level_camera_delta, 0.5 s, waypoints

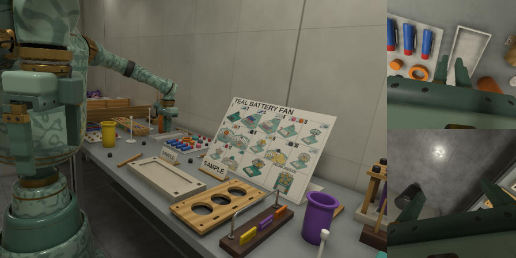R -208 147 352, 0 100 0, 4 0 100, 110. L -113 335 1178, 0 100 0, -70 0 72, 15. Base. Camera 395, 2 26 96, 100 -7 0

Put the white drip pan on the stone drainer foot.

R500500500 L500539500500501499500
